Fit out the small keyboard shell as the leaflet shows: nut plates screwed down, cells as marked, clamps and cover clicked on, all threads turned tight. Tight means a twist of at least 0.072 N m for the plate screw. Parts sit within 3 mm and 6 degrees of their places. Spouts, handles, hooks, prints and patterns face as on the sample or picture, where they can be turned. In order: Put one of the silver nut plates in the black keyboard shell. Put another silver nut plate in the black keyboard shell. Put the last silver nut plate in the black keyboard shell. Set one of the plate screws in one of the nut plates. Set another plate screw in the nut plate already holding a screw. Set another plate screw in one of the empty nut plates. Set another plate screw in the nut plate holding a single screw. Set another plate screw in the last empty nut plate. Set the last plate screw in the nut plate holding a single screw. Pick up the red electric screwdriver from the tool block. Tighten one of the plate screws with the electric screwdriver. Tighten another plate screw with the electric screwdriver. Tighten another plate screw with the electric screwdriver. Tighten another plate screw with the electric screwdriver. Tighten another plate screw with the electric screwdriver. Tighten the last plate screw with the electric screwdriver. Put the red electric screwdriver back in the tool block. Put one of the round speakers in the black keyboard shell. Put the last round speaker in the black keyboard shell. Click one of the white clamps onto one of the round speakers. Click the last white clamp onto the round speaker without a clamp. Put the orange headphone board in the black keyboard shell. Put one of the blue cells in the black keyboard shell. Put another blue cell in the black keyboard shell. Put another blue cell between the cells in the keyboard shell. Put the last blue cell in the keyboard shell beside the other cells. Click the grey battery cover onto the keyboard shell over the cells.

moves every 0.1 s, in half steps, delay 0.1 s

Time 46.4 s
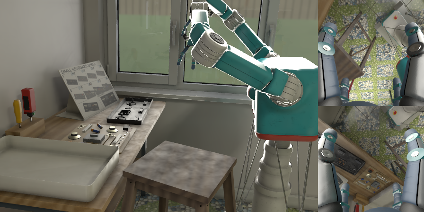C516 R547521654501600500472501404126t500427623i572500623m500572623r428500623e602502684 L536545569500600500527500596126t500573623i573500623m500427623r427500623e538523504

hold
hold
hold
hold
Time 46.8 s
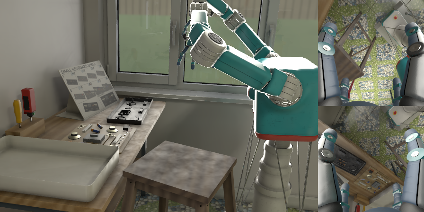C516 R548521654501600500471501404126t500427623i572500623m500572623r428500623e603502685 L536546569500600500527500596126t500573623i573500623m500427623r427500623e537523505

hold
hold
B500500500
R500500500
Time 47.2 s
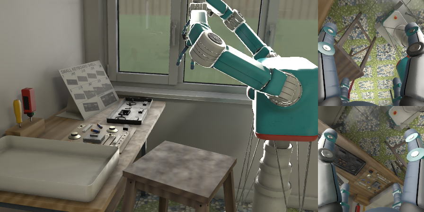C516 R547521654501600500471501404126t500427623i572500623m500572623r428500623e603502685 L536546570500600500527500596126t500573623i573500623m500427623r427500623e537523505

R498506500
R496514501502500498500
R492522501503500495500
R488530502505500495500
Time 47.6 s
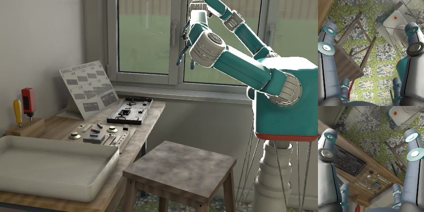C516 R546525655503600502471502404126t500427623i572500623m500572623r428500623e602503685 L536546570500600500527500596126t500573623i573500623m500427623r427500623e537523505

R486538502505498495500e478524504
R484548503507498495500e473532507
R482558501507498493500e473534507
R480566501507498493500e471538507
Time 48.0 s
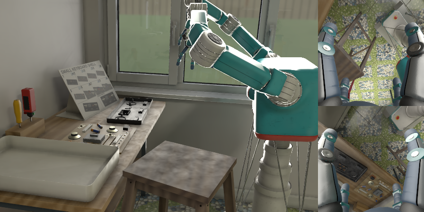C516 R542536655507600506473508404126t500427623i572500623m500572623r428500623e596509686 L536546570500600500527500596126t500573623i573500623m500427623r427500623e537523505

R480574501507496493500e469546507
R482582501509496492500e467552508
R484588501509496492500e467556508
R486592498507496493500e469562509
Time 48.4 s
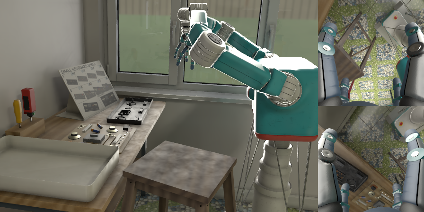C516 R538551656512598512476515404126t500427623i572500623m500572623r428500623e591517687 L536546570500600500527500596126t500573623i573500623m500427623r427500623e537523505

R487600498505496493500e469570509
R491606495505496493500e471576509
R497610492503496493500e473584509
R500614490503496495500e477592508
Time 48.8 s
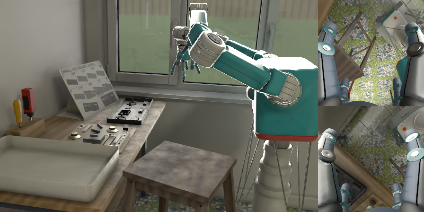C516 R536574655518597517480520404126t500427623i572500623m500572623r428500623e584532689 L536546570500600500527500596126t500573623i573500623m500427623r427500623e537523505

R506616487501498496500e483594507 Le500500500
R511616482498498498500e491600508
R517616479496498499500e499604508
R524616476494500501500e502610502
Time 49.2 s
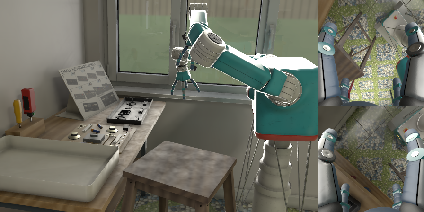C516 R537600652520597517482520404126t500427623i572500623m500572623r428500623e581552691 L536546570500600500527500596126t500573623i573500623m500427623r427500623e537523505

R529614471494502501500e512614500
R535610468490504502500e522614498
R539606465488506502500e532614497
R543600464487508504500e539612493
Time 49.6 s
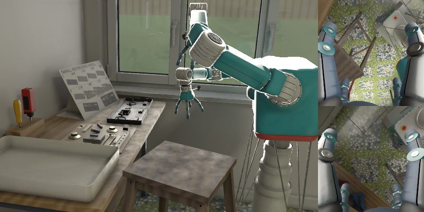C516 R545628645519598509480513403126t500427623i572500623m500572623r428500623e585582690 L536546570500600500527500596126t500573623i573500623m500427623r427500623e537523505

R546594462487510506500e551612491
R548586461485514507500e558606486
R550578463485518505500e568602482
R553572465485522505500e576598479
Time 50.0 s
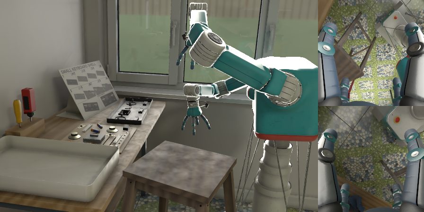C516 R554646637516599499472503404126t500427623i572500623m500572623r428500623e594600689 L536546570500600500527500596126t500573623i573500623m500427623r427500623e537523505

R553566466485526505500e583592476
R552558471485528505500e589584473
R552550475487530504500e594576468
R552544481489534504500e597568465
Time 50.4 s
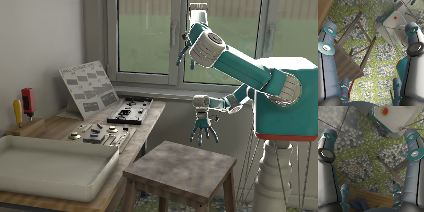C516 R565660630511598484453491412126t500427623i572500623m500572623r428500623e611620683 L536546570500600500527500596126t500573623i573500623m500427623r427500623e537523505

R551540487490536504500e599558463
R552538493492538503500e601548460
R551534499494540501500e600538456
R552530505496540499500e598530455
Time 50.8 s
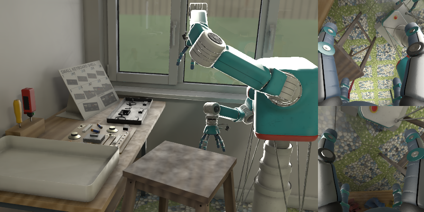C516 R577670627502597475429484432126t500427623i572500623m500572623r428500623e638635672 L536546570500600500527500596126t500573623i573500623m500427623r427500623e537523505

R551526512498540498500e595522453
R554524517502540498500e593514453
R554522521503540495500e589506454
R555520525505538495500e583500453
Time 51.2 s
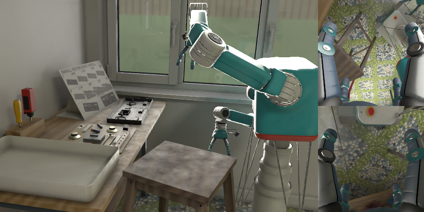C516 R587675629497597475413485453126t500427623i572500623m500572623r428500623e654638665 L536546570500600500527500596126t500573623i573500623m500427623r427500623e537523505

R558518529507536495500e579496454
R558516529507536493500e574492457
R558514531509534492500e568488458
R556510531509530492500e562484461
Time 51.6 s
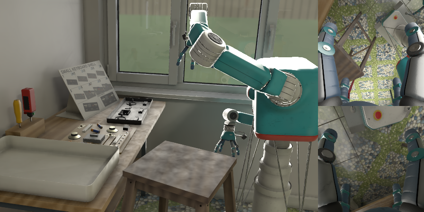C516 R599679635495598481403491478126t500427623i572500623m500572623r428500623e671637655 L536546570500600500527500596126t500573623i573500623m500427623r427500623e537523505

R556508529511528492500e556482462
R553506527511526492500e549482465
R551504526509524492500e544482470
R546502522509520492500e538482473
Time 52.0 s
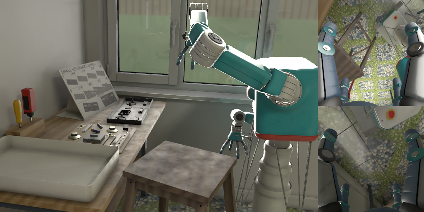C516 R611681642498599489400497498126t500427623i572500623m500572623r428500623e683634647 L536546570500600500527500596126t500573623i573500623m500427623r427500623e537523505

R542502521509518494500e532484476
R538500518507514495500e527486479
R531498515505512495500e519488482
R522498510505510495500e514490487
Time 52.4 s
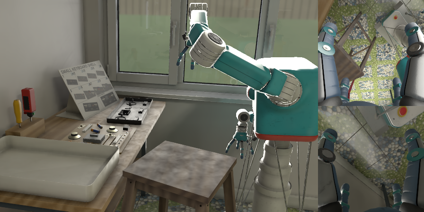C516 R620682647501600495401502512126t500427623i572500623m500572623r428500623e691629640 L536546570500600500527500596126t500573623i573500623m500427623r427500623e537523505

R515498507504506497500e510494490
R511498504
R504498501502500500500
hold
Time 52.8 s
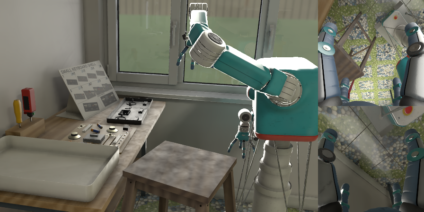C516 R623682648503600497401503514126t500427623i572500623m500572623r428500623e693628639 L536546570500600500527500596126t500573623i573500623m500427623r427500623e537523505

hold
hold
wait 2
R500496500
hold
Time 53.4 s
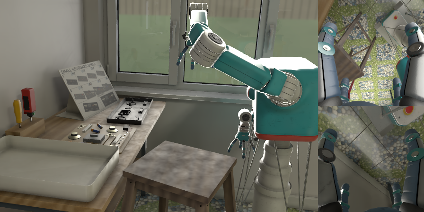C516 R623682648503600497401503514126t500427623i572500623m500572623r428500623e693628639 L536546570500600500527500596126t500573623i573500623m500427623r427500623e537523505

hold
hold
B500500497
B500500487
B500500471
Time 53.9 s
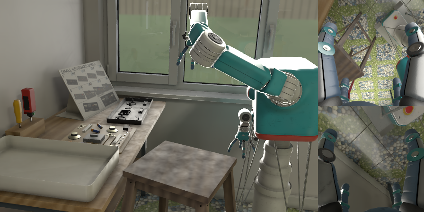C516 R623682648503600497401503514126t500427623i572500623m500572623r428500623e693629639 L536546570500600500527500596126t500573623i573500623m500427623r427500623e537523505

R504498499500502500500 L502498502 B500500455
B500498443
B500498434
B500496429
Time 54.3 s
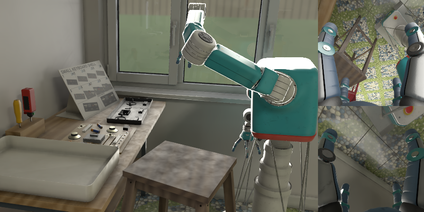C516 R632682648502600497404503529126t500427623i572500623m500572623r428500623e702628628 L536546583500600500540500592126t500573623i573500623m500427623r427500623e526523521

L500498502 B500495426
B500493427
B500492431
B500490439
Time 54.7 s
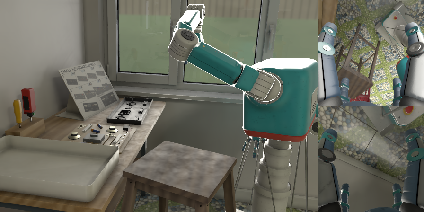C516 R645682648502600496411503546126t500427623i572500623m500572623r428500623e709628617 L538546601500600500557500582126t500573623i573500623m500427623r427500623e518523540

B501488449
B502486460
L500498498 B502485476
B503485492
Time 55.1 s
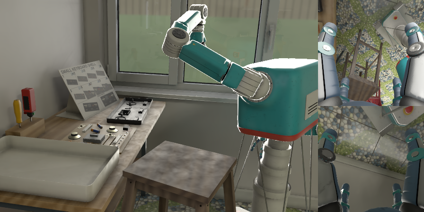C516 R655682645501600496419503559126t500427623i572500623m500572623r428500623e713628605 L543546616500600500568500573126t500573623i573500623m500427623r427500623e514523558

L499496494 B510484498
R500498500 B520484504
B531485520
B541487526
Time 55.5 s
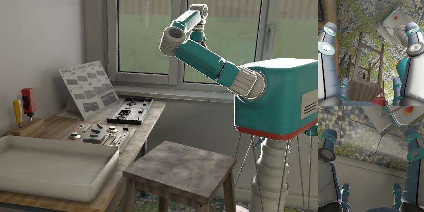C516 R656682647500600496422503563126t500427623i572500623m500572623r428500623e712628604 L542545623500600500572500569126t500573623i573500623m500427623r427500623e510523566

L500498500 B550488529
B557489531
R498498500500498500500 B563491534
B566492536
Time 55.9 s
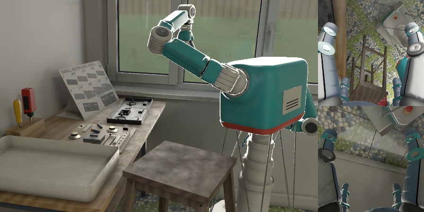C516 R639682664501600496422503562126t500427623i572500623m500572623r428500623e693628624 L526546639500600500572500570126t500573623i573500623m500427623r427500623e492523585

L502498498 B569494536
B569496536
L500498498 B565497536
B560499533
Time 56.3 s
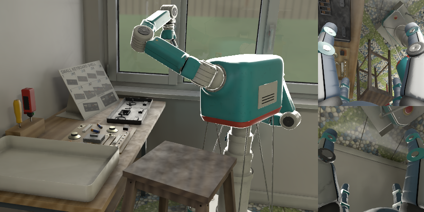C516 R620682682501600496420503560126t500427623i572500623m500572623r428500623e678629641 L507546656500600500570500571126t500573623i573500623m500427623r427500623e477523598

B554500530
B545501525
B535501520
B524502516
